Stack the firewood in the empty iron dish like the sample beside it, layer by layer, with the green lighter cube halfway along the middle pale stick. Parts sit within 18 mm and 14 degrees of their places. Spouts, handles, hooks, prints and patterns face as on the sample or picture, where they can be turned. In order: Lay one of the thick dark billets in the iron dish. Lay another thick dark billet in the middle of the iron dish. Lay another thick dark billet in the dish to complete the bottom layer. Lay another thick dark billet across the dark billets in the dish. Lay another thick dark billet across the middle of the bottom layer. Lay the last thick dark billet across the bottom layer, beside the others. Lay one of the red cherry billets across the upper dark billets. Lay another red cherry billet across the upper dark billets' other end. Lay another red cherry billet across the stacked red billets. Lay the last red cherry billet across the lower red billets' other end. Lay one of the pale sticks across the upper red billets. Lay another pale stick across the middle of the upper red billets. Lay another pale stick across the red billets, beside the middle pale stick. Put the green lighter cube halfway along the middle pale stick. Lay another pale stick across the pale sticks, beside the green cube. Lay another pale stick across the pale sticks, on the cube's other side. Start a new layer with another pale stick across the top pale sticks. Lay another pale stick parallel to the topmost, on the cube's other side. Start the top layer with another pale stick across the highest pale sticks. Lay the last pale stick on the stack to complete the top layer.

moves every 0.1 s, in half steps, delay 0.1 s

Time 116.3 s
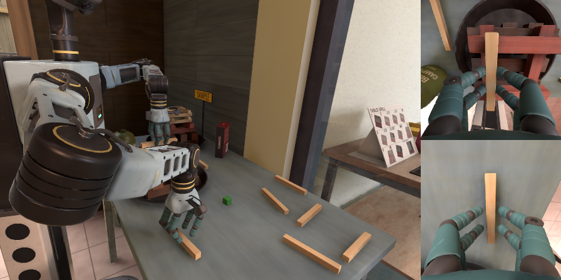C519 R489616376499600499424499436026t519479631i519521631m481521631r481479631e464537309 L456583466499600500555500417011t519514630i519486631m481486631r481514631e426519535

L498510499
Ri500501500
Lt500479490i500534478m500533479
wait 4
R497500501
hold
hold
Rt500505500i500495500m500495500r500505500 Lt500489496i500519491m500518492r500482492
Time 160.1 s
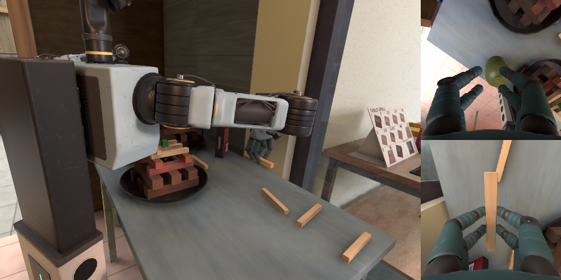C519 R550591460501600500417501444011t519487630i519514631m481514631r481487631e555532384 L404555523500600500596500471027t518521631i519478631m481478631r481522631e340521487

R361450501e495486528
R359452502
R359454502
R357458501
R357460501
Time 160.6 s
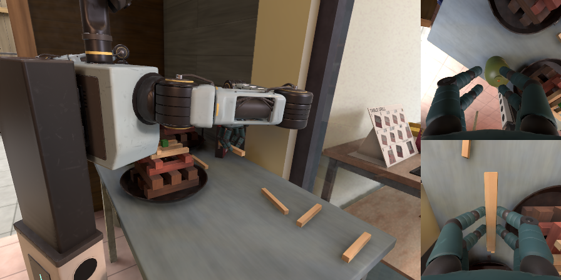C519 R522581461501600500417501444011t519487630i519514631m481514631r481487631e553529392 L404555523500600500596500471027t518521631i519478631m481478631r481522631e340521487

R355460501
R355464501
R355468501
R357472501
R361480501
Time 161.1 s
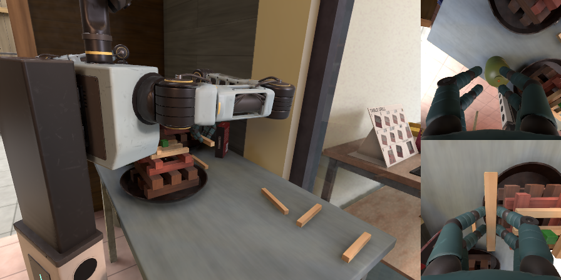C519 R493573462501600500417500444011t519487630i519514631m481514631r481487631e546527409 L404555523500600500596500471027t518521631i519478631m481478631r481522631e340521487

R374490500
R402504499
R435514499
R467514498
R486510498
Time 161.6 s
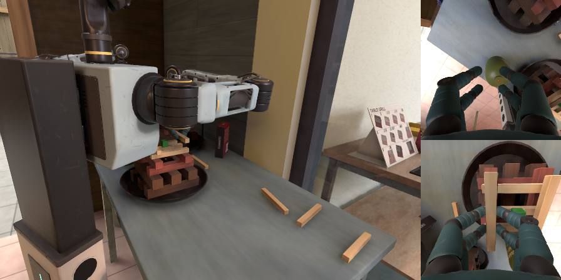C519 R474573463501600499417500444011t519487630i519514631m481514631r481487631e537526420 L404555523500600500596500471027t518521631i519478631m481478631r481522631e340521487

hold
hold
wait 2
R501508496502502501500
R501518496
R501526496
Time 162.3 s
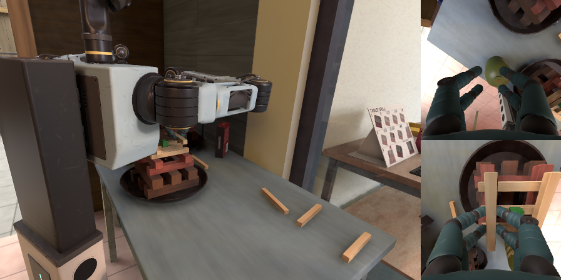C519 R474575463500600500417500445011t519487630i519514631m481514631r481487631e537527420 L404555523500600500596500471027t518521631i519478631m481478631r481522631e340521487

R501528496
R501526496
R501520498
R501514498
Rt500521489m500466478
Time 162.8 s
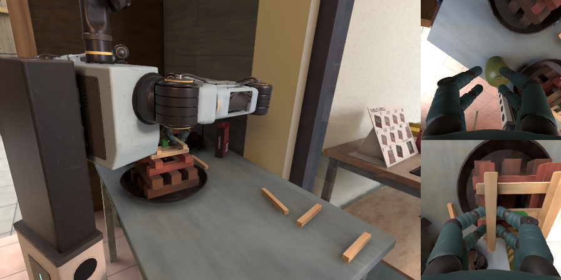C519 R474579463500600500416500445011t519487630i519514631m481514631r481487631e537529420 L404555523500600500596500471027t518521631i519478631m481478631r481522631e340521487

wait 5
R501502496
hold
hold
hold
Rt500516493i500473485m500473485r500526486
R499504497t500506498i500490496m500490496r500509496
Rt500499500i500501500m500501500r500499500
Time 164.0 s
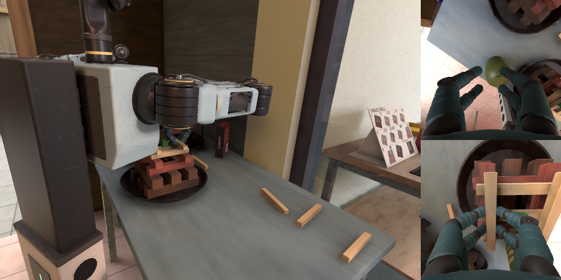C519 R474580462500600500416500445012t519486630i519514631m481514631r481486631e538529420 L404555523500600500596500471027t518521631i519478631m481478631r481522631e340521487

Rt500497500i500503500m500503500r500497500
Rt500496500i500504500m500504500r500496500
R501500498
R501488498i500503500m500503500
R501470496t500499500r500498500
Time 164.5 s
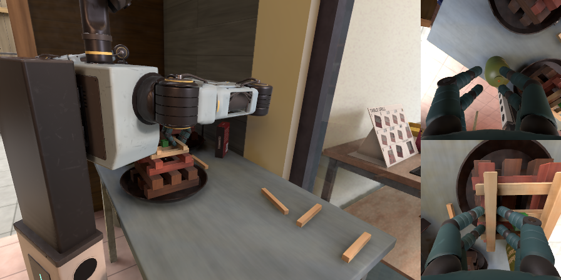C519 R474579462500600500416500445021t519482631i519519631m481519631r481481631e538529420 L404555523500600500596500471027t518521631i519478631m481478631r481522631e340521487

R511454491500496500500t500499500e507470492
R525442481500492500500t500499500m500501500
R553444464500482500500
R581456448500472500500t500499500
R603472434498464499500
